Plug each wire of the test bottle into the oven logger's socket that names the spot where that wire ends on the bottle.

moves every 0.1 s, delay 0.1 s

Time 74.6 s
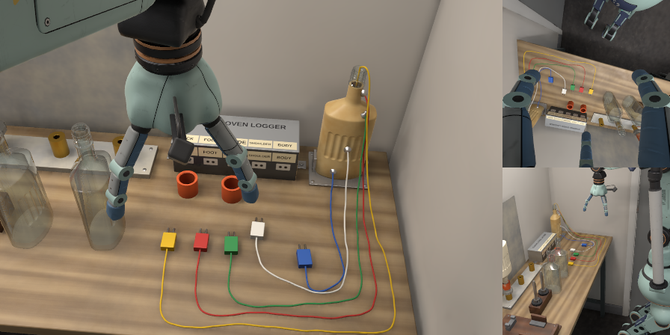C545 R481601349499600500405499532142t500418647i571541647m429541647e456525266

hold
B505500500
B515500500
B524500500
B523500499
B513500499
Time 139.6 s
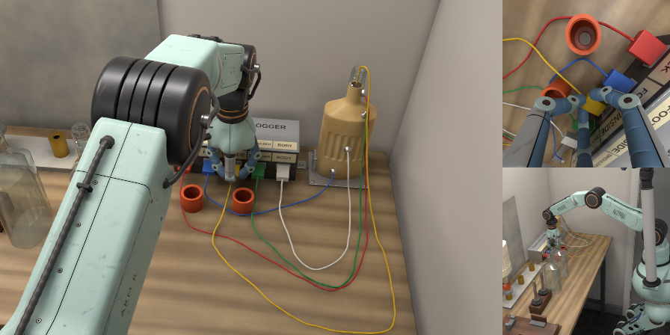C545 R493682427501600496507504600014t500491642i517504644m483504644e476582352

R500500505
Rt500515491
hold
hold
R500500503506499500500
R500500502511499500500
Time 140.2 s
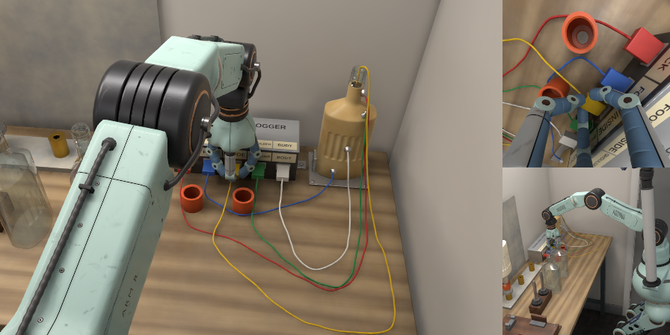C545 R493683427501600497506503600014t500490643i517503644m483503644e476584353

R500498501512500501500
R500498503511500501500
R500499506507500500500i470489481m530490481
R500498510504500500500
R500499513
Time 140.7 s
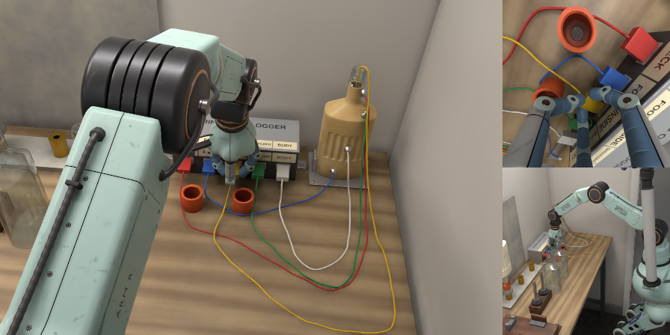C545 R494682429501599513506487599014t500490643i517503645m483503645e476575348

R500499513
R500498515
R500498517
R500498517t500520489
hold
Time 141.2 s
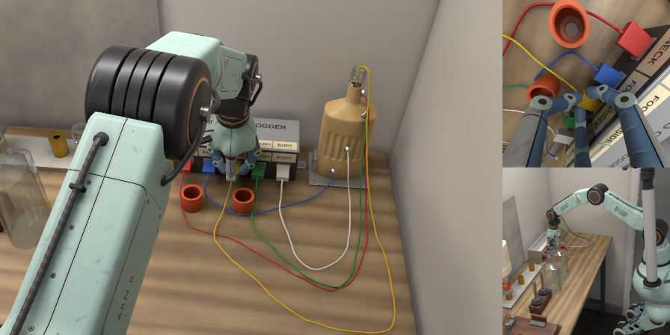C545 R494682430501599512506488599018t500484644i517498644m483498644e476577349

R500500508
R499501500
R499501495
R499500493
R499500494
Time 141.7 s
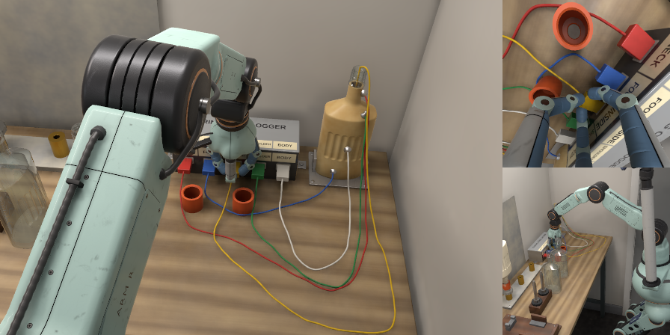C545 R494682429501599514506486599014t500490643i517502645m483502645e476574348

Ri469489479
Rt500515491m531488480
hold
Ri470487480m530487480
R500500499t500507496i478491487m522491487
R500500500t500492502i494500497m506500497
Rt500481504i506507501m494507501
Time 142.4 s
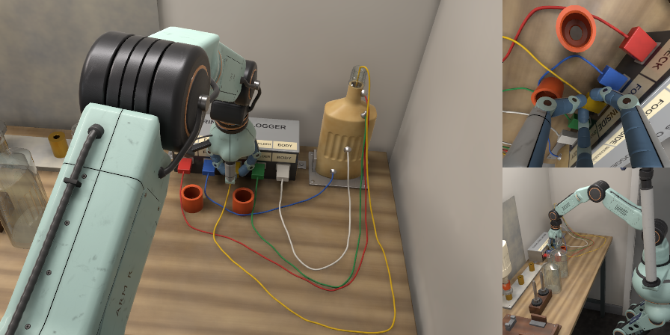C545 R494682428501599514506486599014t500491643i517505646m482505645e476573347

Rt500480504i508509501m492509501
Rt500483503i508509501m492509501
Rt500494501i504505501m496506501
R500498500t500500501i501502500m500502500
R500493498t500502500
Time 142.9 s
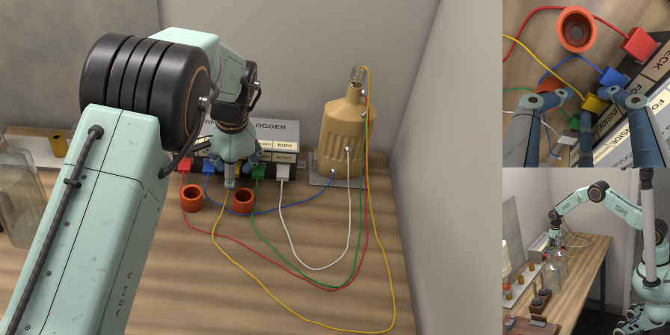C545 R494682428501599514506486599043t500470647i525514647m474515647e476573347

R500486495499500500500m501499500
R500476486498500500500i499500500
R499467477497500500500
R499464469496500500500
R500466464495500500500
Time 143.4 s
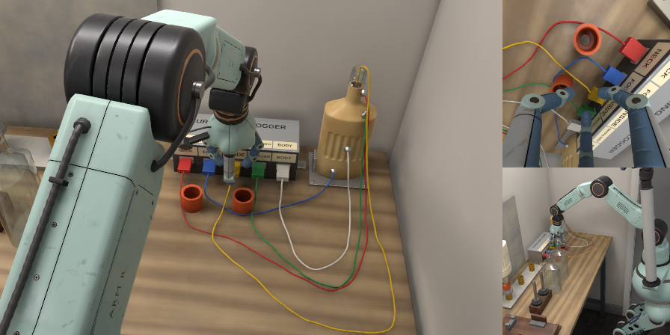C545 R493670420501599512506488599041t500472647i524515647m475514647e474560339

R500466461495500500500
R499467463495500501500
R499471467496500501500
R500476474497500500500
R500485485
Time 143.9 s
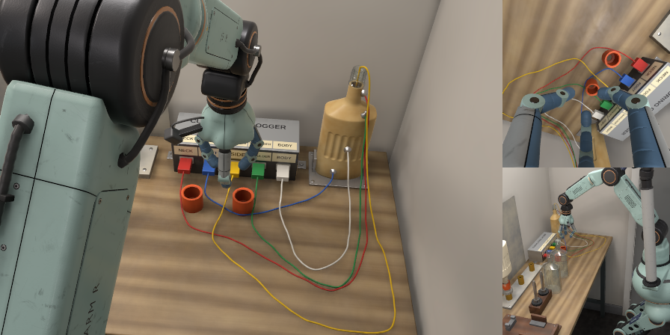C545 R492654403500600505506495600040t500472647i524514647m476514647e472547326

R500493493
hold
hold
R500500500
hold
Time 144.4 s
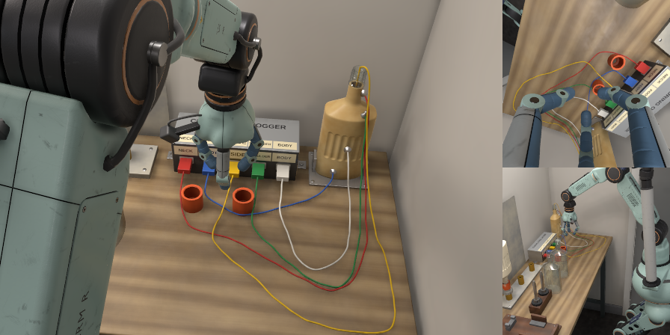C545 R492650398500600504506496600040t500472647i524514647m476514647e472544322

hold
hold
hold
hold
hold
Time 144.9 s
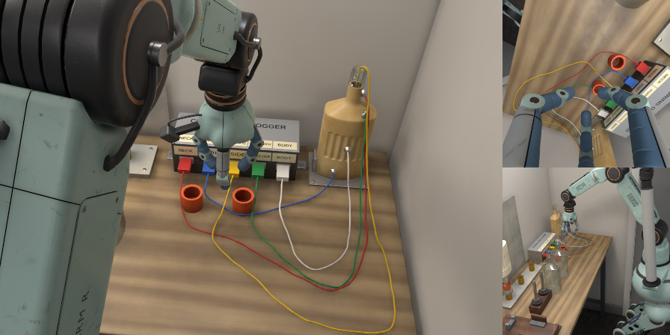C545 R492650398500600504506496600040t500472647i524514647m476514647e472544322

done
